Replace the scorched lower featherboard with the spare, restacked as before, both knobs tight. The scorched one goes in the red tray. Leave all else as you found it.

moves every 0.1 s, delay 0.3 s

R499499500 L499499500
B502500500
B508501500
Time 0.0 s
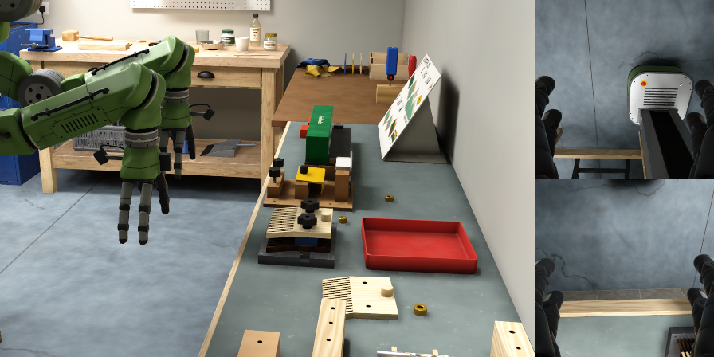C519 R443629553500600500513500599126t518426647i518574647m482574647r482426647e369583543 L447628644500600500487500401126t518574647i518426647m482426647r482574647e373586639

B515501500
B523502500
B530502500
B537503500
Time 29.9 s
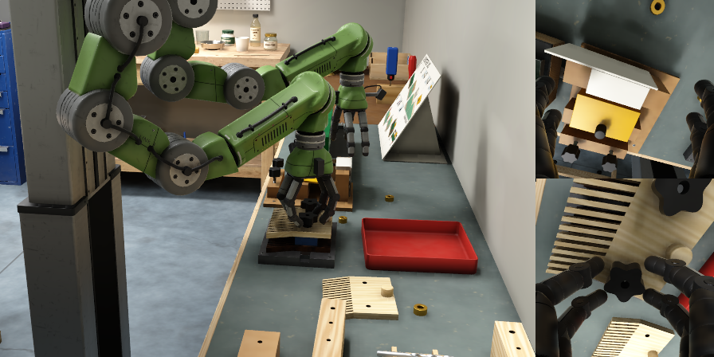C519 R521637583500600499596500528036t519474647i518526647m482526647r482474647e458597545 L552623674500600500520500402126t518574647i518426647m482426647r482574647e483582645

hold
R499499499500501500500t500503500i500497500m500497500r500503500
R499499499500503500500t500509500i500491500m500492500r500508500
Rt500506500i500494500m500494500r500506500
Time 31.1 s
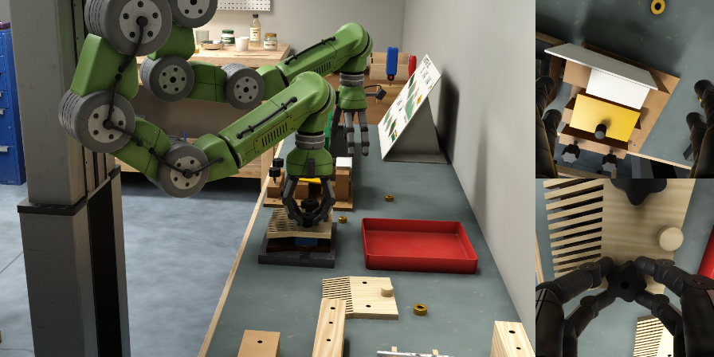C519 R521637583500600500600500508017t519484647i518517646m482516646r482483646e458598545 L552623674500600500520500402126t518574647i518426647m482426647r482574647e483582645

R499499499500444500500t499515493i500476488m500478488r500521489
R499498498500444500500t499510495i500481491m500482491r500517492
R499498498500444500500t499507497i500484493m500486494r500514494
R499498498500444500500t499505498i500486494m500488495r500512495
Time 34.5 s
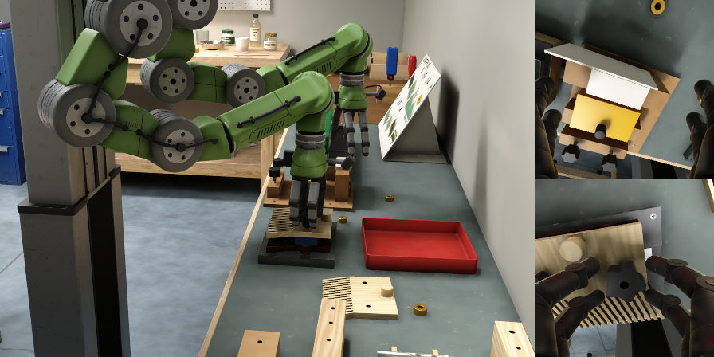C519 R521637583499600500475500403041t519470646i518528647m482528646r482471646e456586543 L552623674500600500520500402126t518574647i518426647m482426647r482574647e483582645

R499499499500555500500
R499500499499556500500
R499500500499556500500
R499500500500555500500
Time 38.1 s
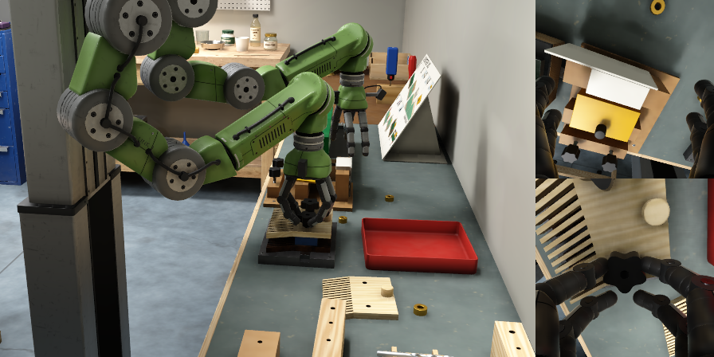C519 R520637580500600500596500471027t519479646i518522646m482517645r482483645e457599544 L552623674500600500520500402126t518574647i518426647m482426647r482574647e483582645

R504499500500449500500t500526487i500462479m500468481r500532481
R504499501501445499500t500527487i500461479m500476486r500524486
R503498501501444499500t500525489i500464482m500479489r500521489
R503498502500444500500t500524490i500465483m500480490r500519490
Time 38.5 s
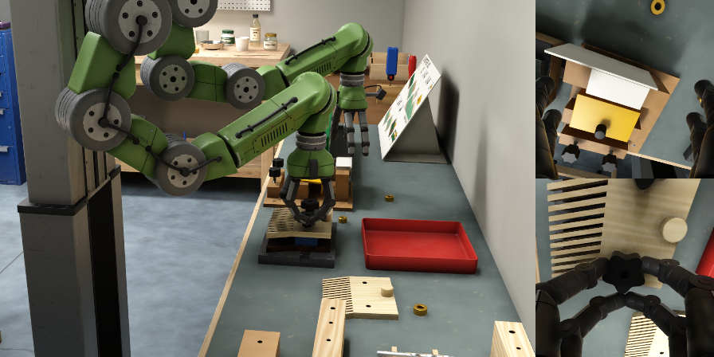C519 R522637580500600499598500519024t519480645i518520646m482505641r482495640e458597544 L552623674500600500520500402126t518574647i518426647m482426647r482574647e483582645

R502499503500444500500t499523490i500466483m500481490r500518490
R501499504500444500500t499520491i500468485m500484491r500516491
R500499504500444500500t499519493i500471487m500486493r500514493
R499499504501444500500t500517494i500473489m500488494r500512495
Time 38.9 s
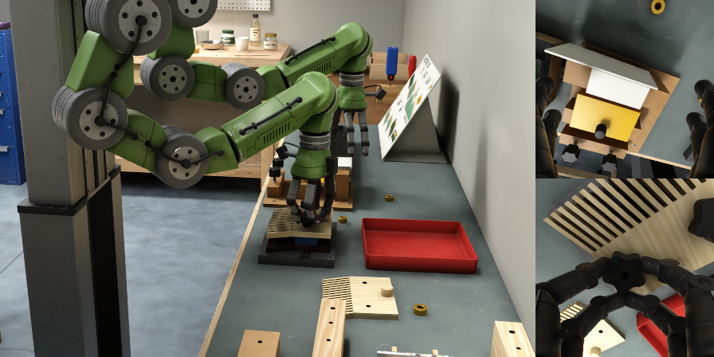C519 R523637582500600500552500585023t519481645i518520646m482505642r482495641e458594544 L552623674500600500520500402126t518574647i518426647m482426647r482574647e483582645

R498499504501444500500t500516494i500474490m500489495r500511495
R497499504500444500500i500476490m500491495r500510495
R496499504500444499500t500514495i500478491m500492496r500508496
R495499503500444499500t500513495i500479492m500494497r500506497
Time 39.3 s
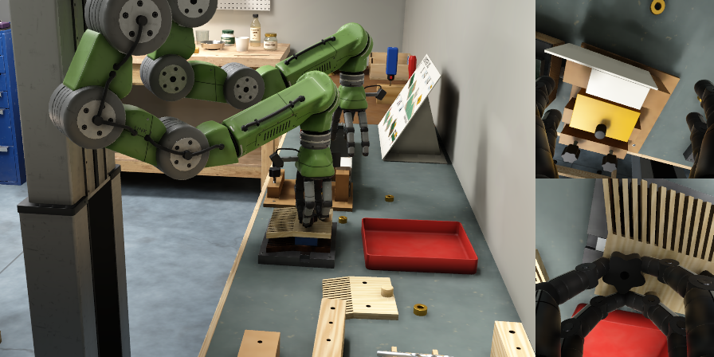C519 R523637584500600500472500596024t518480646i518520646m482505642r482494642e459590545 L552623674500600500520500402126t518574647i518426647m482426647r482574647e483582645

R494499502500444500500t500512496i500480493e498498500
R494499501500444500500i500481493m500495498r500505498e498501499
R494499500500444500500t500512496i500482493e497502499
R494499499500444500500m500496498r500504498e497502498
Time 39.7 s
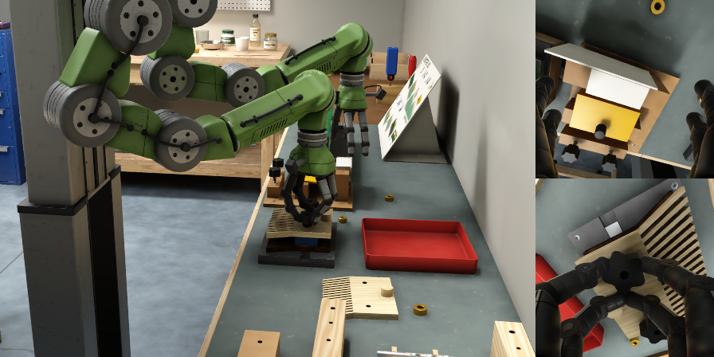C519 R522637585500600500410500543024t519480646i518520646m482506642r482494642e458587545 L552623674500600500520500402126t518574647i518426647m482426647r482574647e483582645

R494499498500444500500t500511496i500483494e497500498
R494499497500444500500m500497498r500503498e497500498
R495500496500444500500e497501498
R496500495500444500500e497501498
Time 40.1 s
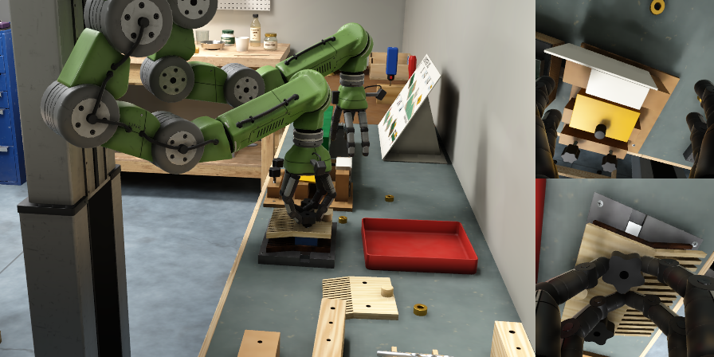C519 R520636586500600500407500462024t519480646i518520646m482506643r482494642e456587544 L552623674500600500520500402126t518574647i518426647m482426647r482574647e483582645

R497499495500444500500t499512496i500482493m500495498r500505498e498500498
R498499494500443500500i500481493m500494498r500506498e498501498
R499499494500443500500t500513495i500480492e499501498
R499500494500444500500e499500499
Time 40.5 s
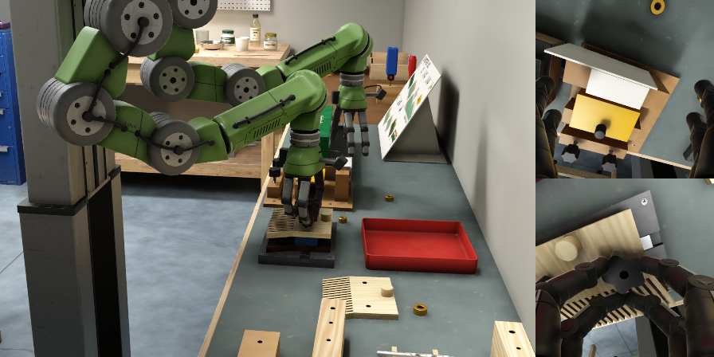C519 R518636584500600500466500406024t519480646i518520646m482506642r482494642e455587543 L552623674500600500520500402126t518574647i518426647m482426647r482574647e483582645

R500498495500448500500t500512496i500481493m500495498r500505498e500499499
R500493496500468500500i500482494m500496498r500504498e502499500
R501487497500491500500e503497501
R508485494500511500500t500511496i500484494m500497498r500503498
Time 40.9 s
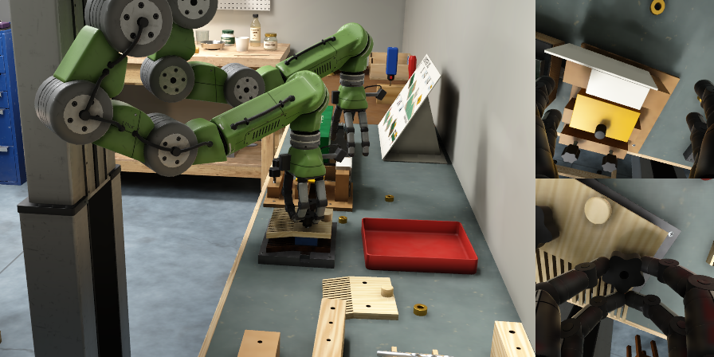C519 R519636582500600500547500412024t519480646i518520646m482506643r482494642e454588542 L552623674500600500520500402126t518574647i518426647m482426647r482574647e483582645

R517486489500525500500t500510497m500497499r500503499
R527490483500537500500m500498499r500502499
R534495478500544500500t500511496m500497499r500503499
R538498476499547500500
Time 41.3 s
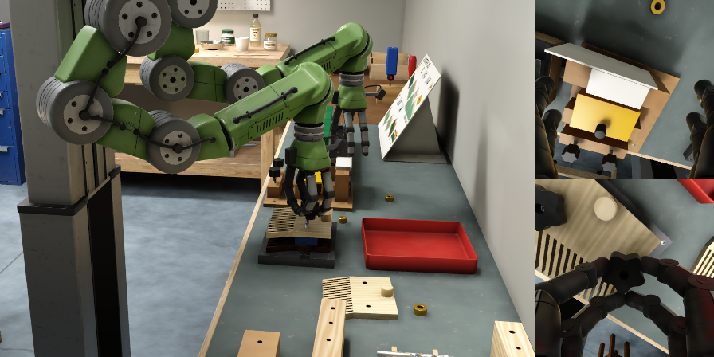C519 R521631580500600500552500415024t518479646i518520646m482506642r482494642e455587542 L551623674500600500520500402126t518574647i518426647m482426647r482574647e483582645

R538499476499547500500
R538499477500547499500
R537499476500548499500
R537499476499548499500
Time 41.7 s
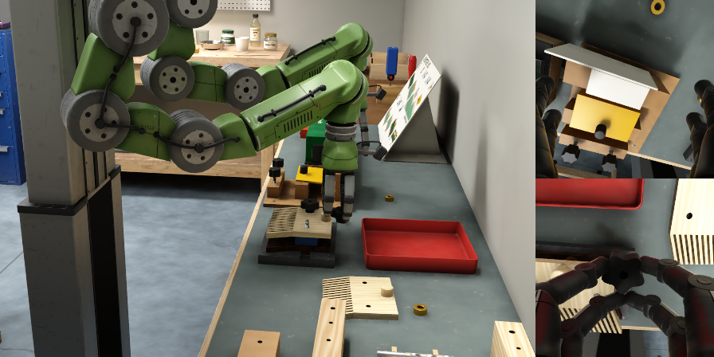C519 R537630571499600500490499401024t518479646i518520646m482507643r482493642e466587544 L552623674500600500520500402126t518574647i518426647m482426647r482574647e483582645

R538500476499547499500
R538501476500547498500
R537501476500547498500
R536505477499546499500
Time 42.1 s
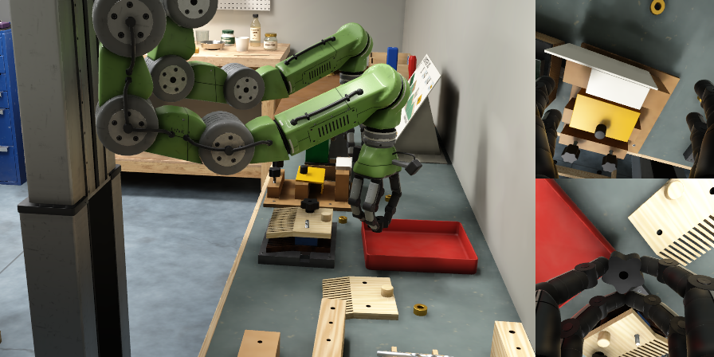C519 R553630561498600500427499432024t518479646i518520646m482507643r482493642e480587544 L552623674500600500520500402126t518574647i518426647m482426647r482574647e483582645

R534510479500545499500
R527517483500542499500
R520522487500537498500
R511525492499531498500
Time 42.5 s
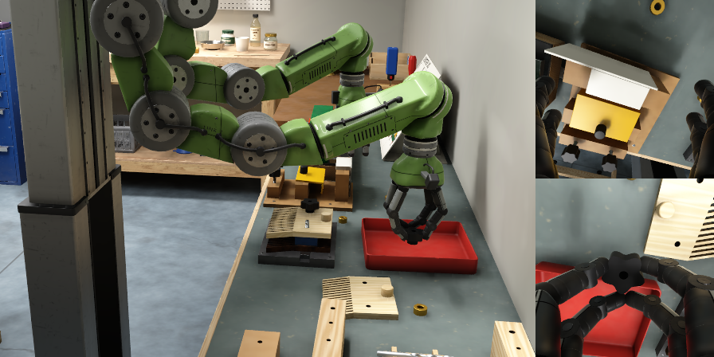C519 R570632551498600500400498494024t518479646i518520646m482506643r482493642e494587542 L552623674500600500520500402126t518574647i518426647m482426647r482574647e483582645

R504525497499523499500
R500524499500513499500
R499522500
R498520500
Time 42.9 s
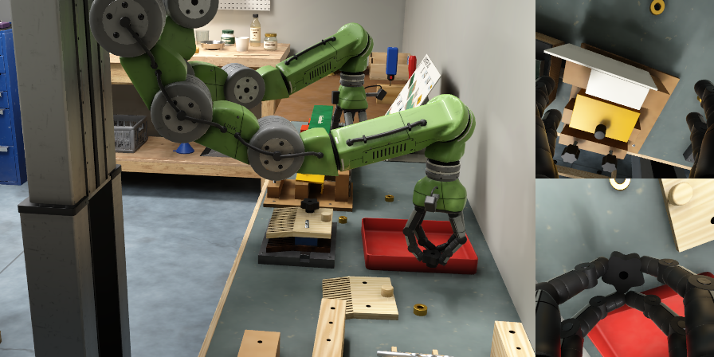C519 R578641546499600500411499545024t518479646i518520646m482506643r482493642e502588540 L552623674500600500520500402126t518574647i518426647m482426647r482574647e483582645

R498517500
R499512500
R499507499
hold
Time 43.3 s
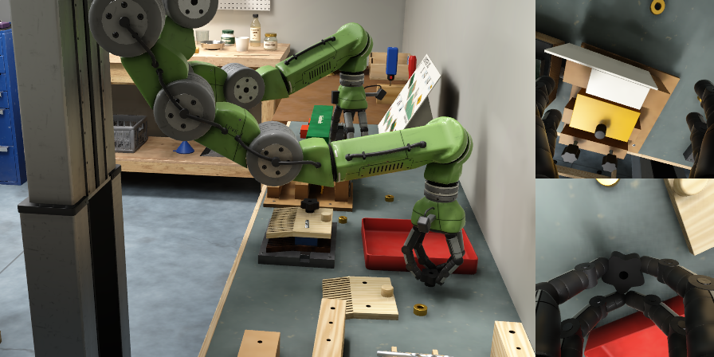C519 R578651546499600500414499551024t518479646i518520646m482506643r482493642e502590540 L552623674500600500520500402126t518574647i518426647m482426647r482574647e483582645

hold
Rt500508497i500488496m500498499r500502499
R499500500t500503499i500496499m500499500r500501500
Rt500499500i500501500m500501500r500499500
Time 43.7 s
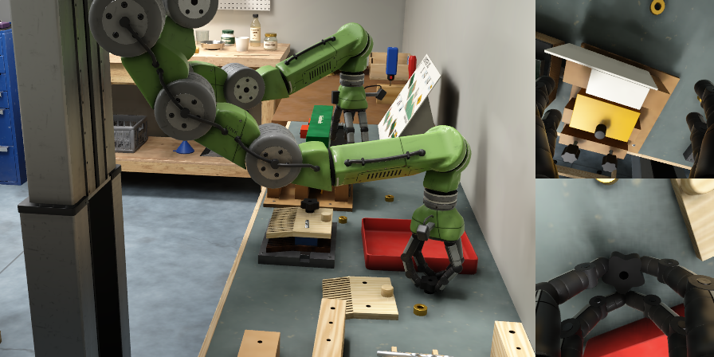C519 R578654546500600500414500551024t518479646i518520646m482506643r482493642e501591540 L552623674500600500520500402126t518574647i518426647m482426647r482574647e483582645

Rt500499500i500501500
Rt500498500i500502500m500502500r500498500
Rt500498500i500502500m500503500r500497500
Rt500494500i500505500m500509501r500491501
Rt500493500i500507500m500517503r500484503
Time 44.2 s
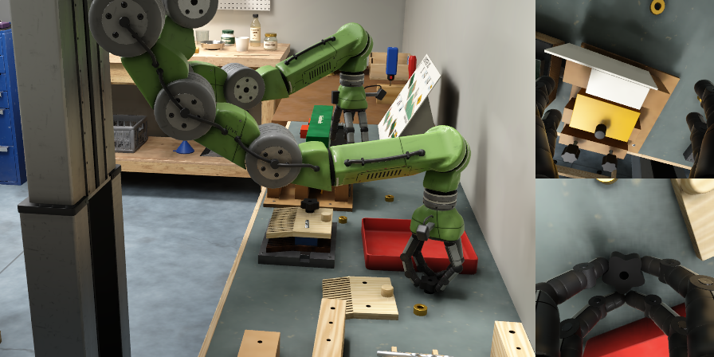C519 R578654547500600500414500551028t518478646i518522646m482508643r482492643e501591540 L552623674500600500520500402126t518574647i518426647m482426647r482574647e483582645

Rt500495500i500505500m500516503r500484503
Rt500499500m500512502r500488502
Rm500507501r500493501
Rr500496501
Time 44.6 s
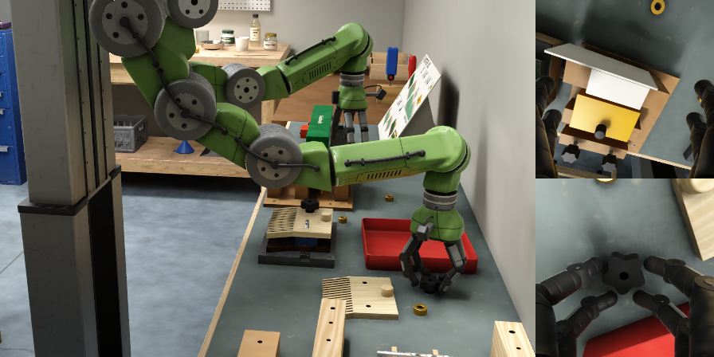C519 R578654547500600500414500551040t518471646i518527647m482519645r482481645e501591540 L552623674500600500520500402126t518574647i518426647m482426647r482574647e483582645

hold
hold
R499490499t500501500i500499500
R499481499
R499477499
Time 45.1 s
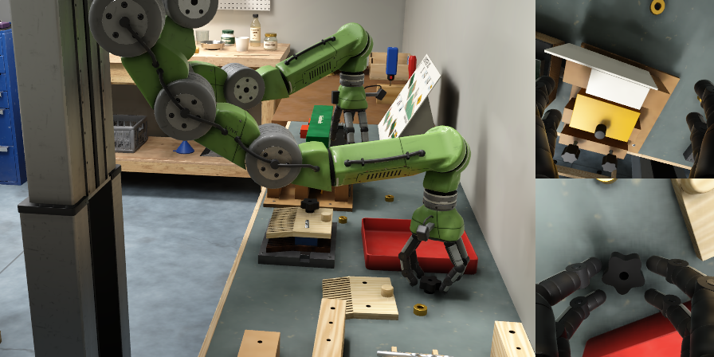C519 R578654547500600500414500551041t518471647i518529647m482528646r482472646e501591540 L552623674500600500520500402126t518574647i518426647m482426647r482574647e483582645

R497475500500502500500
R495469503500513500500
R492466507500525500500
R483468517500533501500
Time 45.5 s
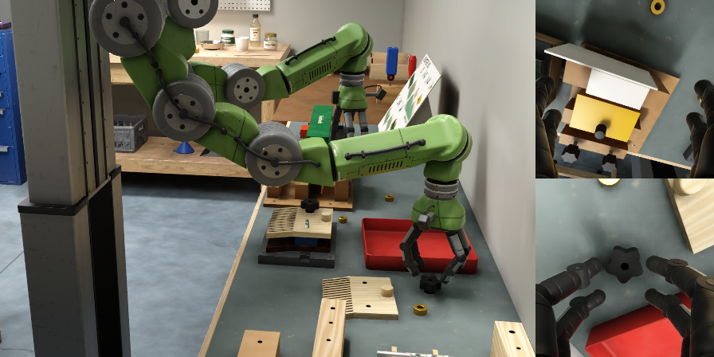C519 R578648547500600500414500551040t518472647i518528647m482528646r482472647e501590540 L552623674500600500520500402126t518574647i518426647m482426647r482574647e483582645

R473473528500538501500
R466483535500541501500
R463491539500543501500
R462496540500544501500
